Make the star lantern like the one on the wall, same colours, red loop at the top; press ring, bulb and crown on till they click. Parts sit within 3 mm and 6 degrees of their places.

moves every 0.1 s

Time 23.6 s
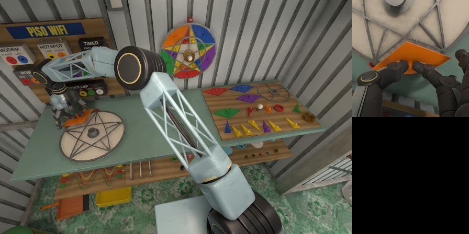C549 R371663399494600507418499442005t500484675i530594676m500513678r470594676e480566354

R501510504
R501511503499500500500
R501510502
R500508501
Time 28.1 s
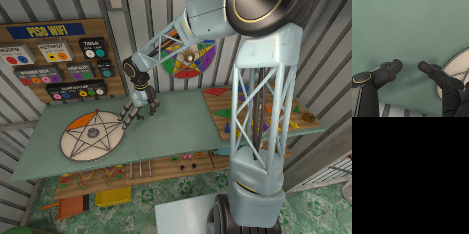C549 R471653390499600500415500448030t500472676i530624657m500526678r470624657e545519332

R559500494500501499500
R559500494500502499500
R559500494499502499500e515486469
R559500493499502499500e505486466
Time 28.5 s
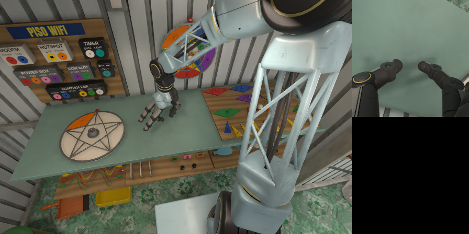C549 R497653387499600500414500450030t500472676i530624657m500526678r470624657e554512319

R559500493e496486464
R559500494500502500500e496488468
R559500495e497491473
R559500495500502499500e497493477
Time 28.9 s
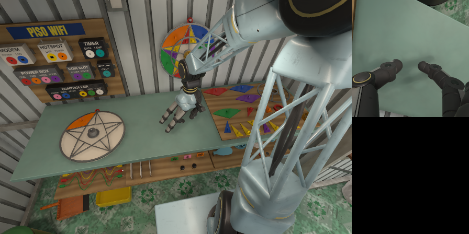C549 R522653385499600500413499452030t500472676i530624657m500526678r470624657e553507305

R558499493e498495481
R559499493e501496484
R559500494500501499500e501497489
R557501494499502499500e502499492
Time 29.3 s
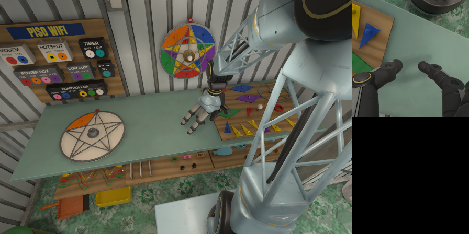C549 R548653382499600500412499453030t500472676i530624657m500526678r470624657e553505298

R555500495e503499495
R556500495500501499500e505500497
R556501495500501499500e506500500
R556503494e506501504
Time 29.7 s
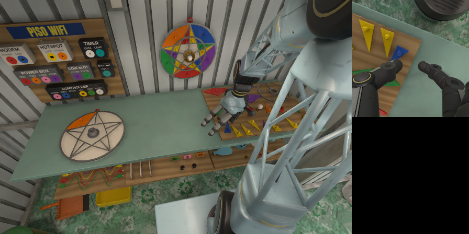C549 R572653379499600500411499454030t500472676i530624657m500526678r470624657e556505296

R552509495e508503511
R546518496e510505519
R531523497
R512523499
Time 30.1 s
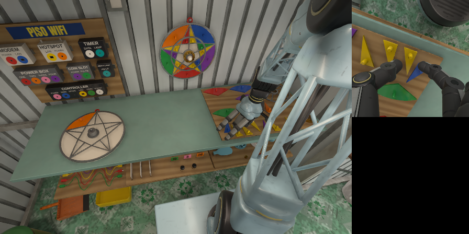C549 R589660377499600500411499454030t500472676i530624657m500526678r470624657e560507303

R501516499
hold
hold
hold
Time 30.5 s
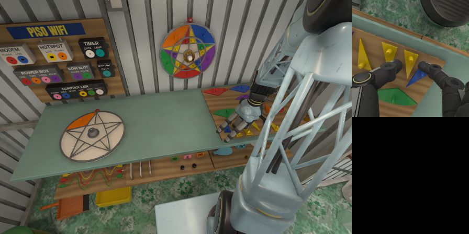C549 R589663377500600500411500454030t500472676i530624657m500526678r470624657e561508306

R499506501t500501500
R498512502501501500500t500504500m500496500
R498514501t500505500
R499513500t500505500m500496500
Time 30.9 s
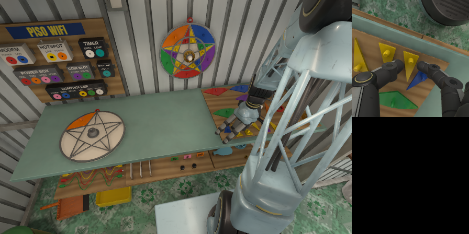C549 R588668378500600501411500455024t500476676i530624657m500523678r470624657e562509309

R500510500t500505500m500496500
R500507500t500505500m500496500
Rt500505500m500496500
Rt500505500m500495500
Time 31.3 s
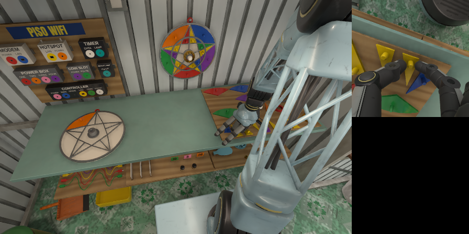C549 R588670378500600501411500455014t500481676i530624657m500518678r470624657e563510312

Rt500505500m500496500
R500500500t500505500m500495500
Rt500501500m500499500
Rt500505497i500497502m500491496r500497502
Rt500510495i500493506m500483492r500493506
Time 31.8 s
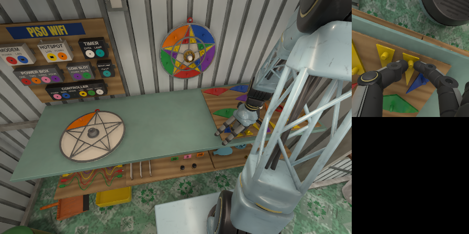C549 R588670378500600501411500455008t500484676i530624658m500515678r470624658e563510312

Rt500514493i500492506m500477489r500492506
R500498500i500492506m500479490r500492506
R500491500i500492506r500492506
R499481500i500492505r500492505
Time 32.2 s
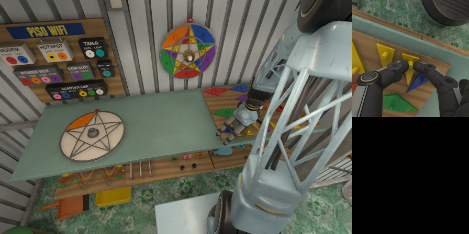C549 R588669378500600501411500455006t500485675i530614665m500514677r470614665e562509310

R493469501i500492505r500492505
R484462502i500492505r500492505
R468468504i500492505r500492505
R454480505499500500500i500492504m500479491r500492504
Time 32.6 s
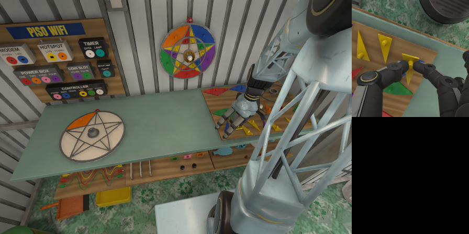C549 R581655379500600501411500455006t500485675i530604671m500514677r470604671e557505299

R446491506i500492504r500492504
R444497506i500493504r500493504
R444500506499500500500
R444500507
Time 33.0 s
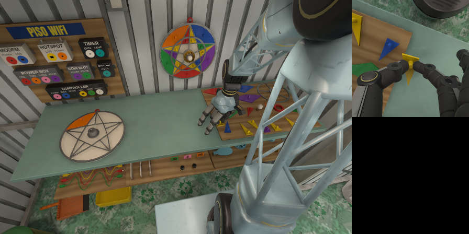C549 R557653381501600500410501455006t500485675i530596676m500514677r470596676e551505297

R444500507
R444500506499499501500
R444500506
R444500506
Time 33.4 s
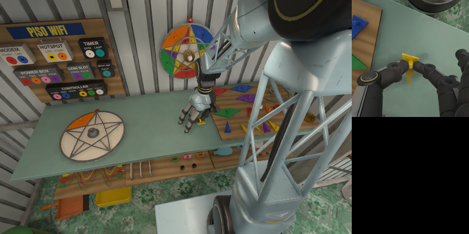C549 R533653384501600499411500455006t500485675i530595677m500514677r470595677e547506301

R444500506499500501500
R444500507
R444501506
R444500506
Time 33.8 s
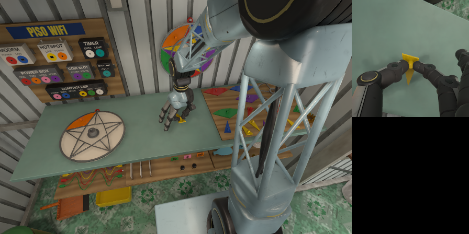C549 R508653387501600497411500455006t500485675i530595677m500514677r470595677e540508308

R444500506499500500500
R444500507
R444500506
R444500506500500501500e476510516
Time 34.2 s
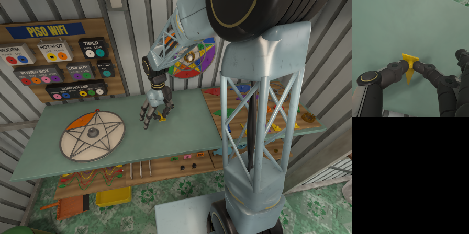C549 R484653390502600496411500455006t500485675i530595677m500514677r470595677e532512316

R444500506
R444500507499500501500
R445500506
R444500506
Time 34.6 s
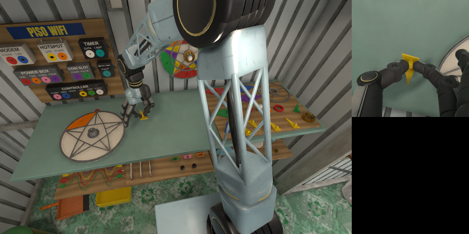C549 R460653392501600495411499455006t500485675i530595677m500514677r470595677e521518324

R443500506500499501500
R444500507
R444500507500500500500
R444500506499500500500
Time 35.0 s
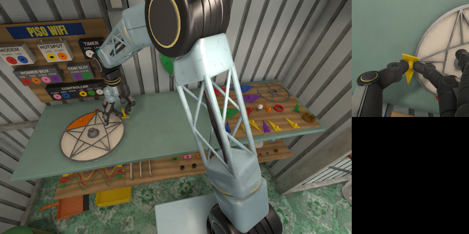C549 R435653395501600494411499455006t500485675i530595677m500514677r470595677e508526331

R444500506
R445501507
R445503506
R446508505e471532517
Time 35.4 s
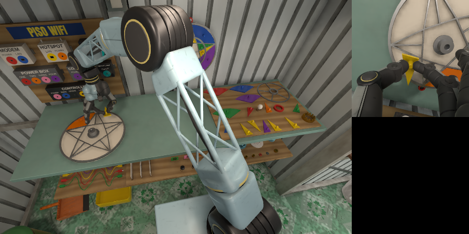C549 R411653398502600493411498454006t500485675i530595677m500514677r470595677e494538338

R454518505e477534521
R466528504e483533522
R482529502
R495523501
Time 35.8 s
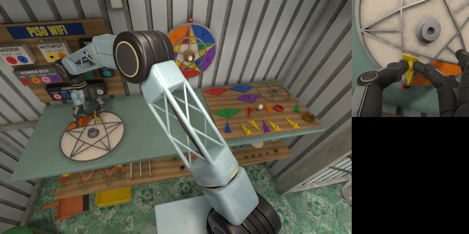C549 R396663399502600493411499454006t500485675i530595677m500514677r470595677e485552346

R501511500
hold
hold
hold
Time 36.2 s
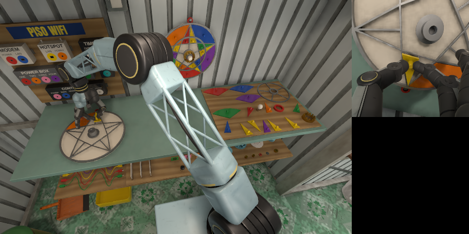C549 R396666400501600494411498454006t500485675i530595677m500514677r470595677e485552347

R500500500
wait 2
R501503499500501501500
R501506499500502502500
R501507499
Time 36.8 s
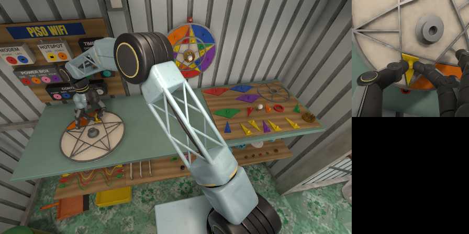C549 R396668399500600494410497456006t500485675i530595677m500514677r470595677e485552347

R500506500
R500505501
R500504501
R499502502
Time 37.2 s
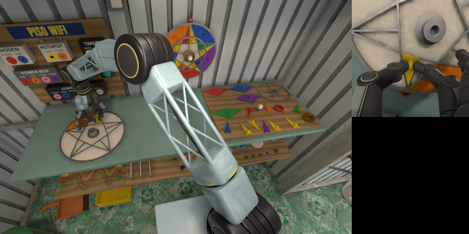C549 R396670400499600494410497456006t500485675i530595677m500514677r470595677e485553347

R499501504
R499502503502500501500
R501503500504500502500
R501502497504500502500
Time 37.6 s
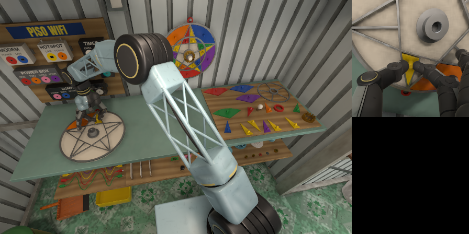C549 R395671401498600496410497456006t500485675i530595677m500514677r470595677e485553347

R501502497504500502500
hold
hold
hold
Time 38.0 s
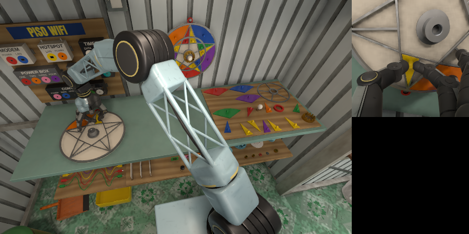C549 R395672400496600500410497456006t500485675i530595677m500514677r470595677e486550345

Rt500513495m500478490
Rt500509497m500483493
Rt500503499m500494498
R500501500t500500499m500501500
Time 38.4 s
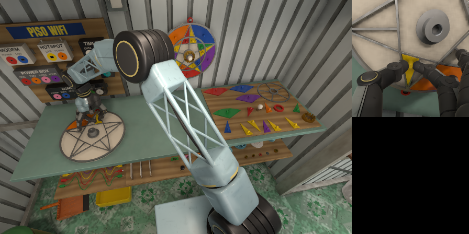C549 R395671400496600500410497456007t500485675i530595677m500515678r470595677e486550345

Rt500499500
hold
R501500500t500499500m500500499
R501499500t500496500m500502499
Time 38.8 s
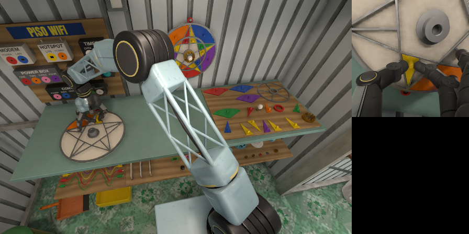C549 R396671400496600500410497456010t500484675i530595677m500517677r470595677e486550345

R500498500t500491501i500510495m500507500r500510495
R500494500t500487501i500517491m500510501r500517491
R503480501t500491501i500522486m500507501r500522486
R510465501i500518487r500518487
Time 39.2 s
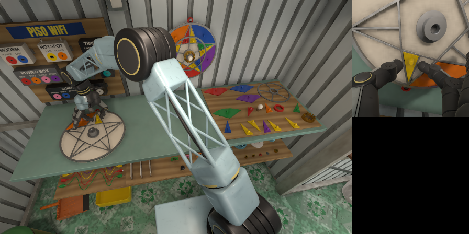C549 R397666400496600500410497456029t500473676i530613666m500525678r470613666e487549344

R529458502500501500500i500512491r500512491
R550462504500502500500i500508494r500508494
R568476505500503500500
R578490506499504500500i500502498r500502498
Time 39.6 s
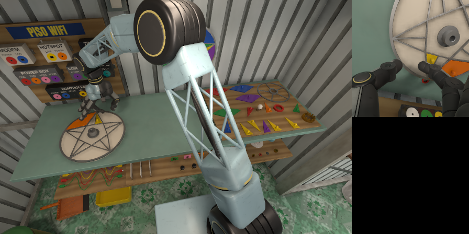C549 R419653402496600501409496458030t500472676i530623659m500526678r470623659e502534339

R582498506499505499500
R583500506499506499500
R583500505499507499500i500503497r500503497
R583500506499508499500
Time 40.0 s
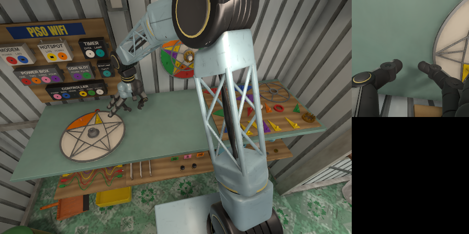C549 R455653404496600500406496467030t500472676i530622659m500526678r470622659e521523333

R582500507499509499500
R582500506499509498500
R582500507499509498500
R582500506499508499500
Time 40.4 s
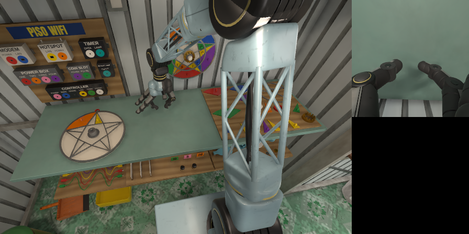C549 R490653407497600500402497480030t500472676i530622659m500526678r470622659e536516326

R582500506500508499500
R582500507500509499500
R581499506499509499500
R582500506499509499500
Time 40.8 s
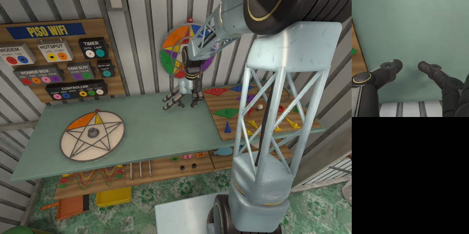C549 R526653409497600500400497493030t500472676i530622659m500526678r470622659e548513321

R582500506500509499500
R581500507500509498500
R581500507500508498500
R581500507500508499500
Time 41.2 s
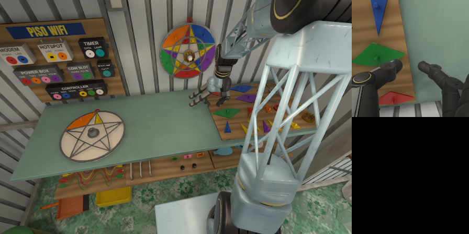C549 R561653412498600500400498506030t500472676i530622659m500526678r470622659e558513320

R577500506500508499500e518505507
R573501506499508499500e511506511
R570501506500508499500e508508514
R570500506500507499500e508509516
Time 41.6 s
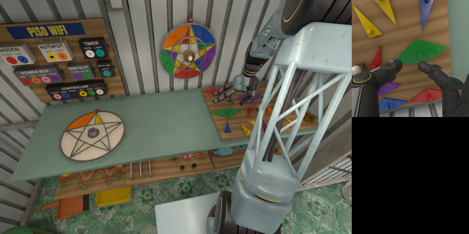C549 R593653414497600500402498517030t500472676i530622659m500526678r470622659e565515324

R571500505500507498500e509511518
R572500506500508498500e510514522
R574501505500508499500e512517525
R574501506500508499500e514520528
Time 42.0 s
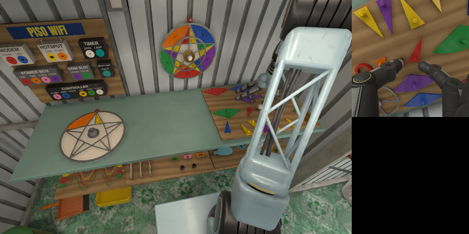C549 R625653417498600500404498528030t500472676i530622659m500526678r470622659e570521334

R574501506500507499500e513523531
R573500506500506499500e514527533
R572501505500505499500e514531534
R567502505501504498500e514534534
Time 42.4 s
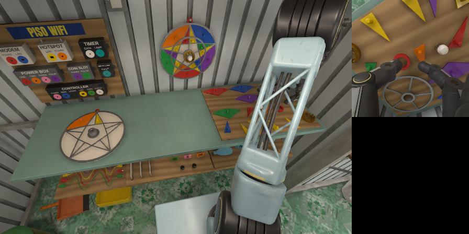C549 R656653419498600500407499537030t500472676i530622659m500526678r470622659e577534348

R562502505501503498500e513537535
R557505504500502499500e514542536
R550510504e515542532
R530509503e510527519
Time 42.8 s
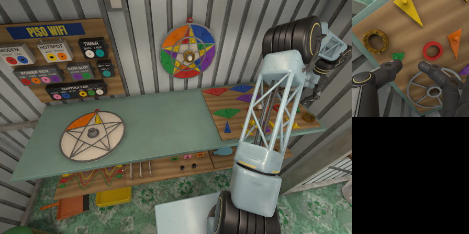C549 R679655420499600499408499539030t500472676i530622659m500526678r470622659e584551362

R510503501e502509506
R500499499
hold
hold
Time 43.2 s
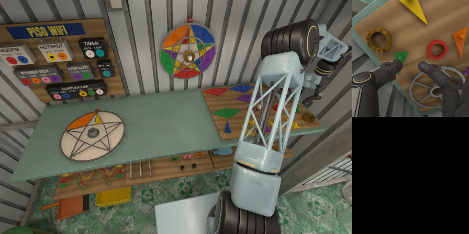C549 R680656421499600500408499539030t500472676i530622659m500526678r470622659e585554364

R503504500
R507508500e501510507
R513514500501501499500e502517512
R516518501e504523514
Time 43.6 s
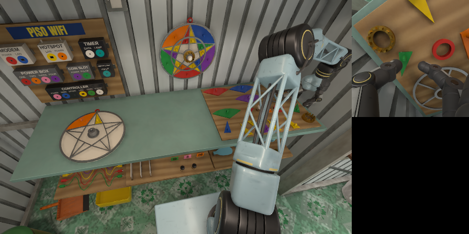C549 R684660421500600501408500539030t500472676i530622659m500526678r470622659e586557367

R515515501e506521512
R510511501e504515508
R504504500
hold
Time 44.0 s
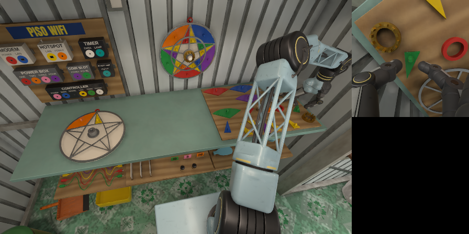C549 R687663421500600501408500539030t500472676i530622659m500526678r470622659e588564370

R500500500
hold
R500501500t500502500i500503497m500498500r500503497
R499505500t500505500m500495500
R499511501499501500500t500505500
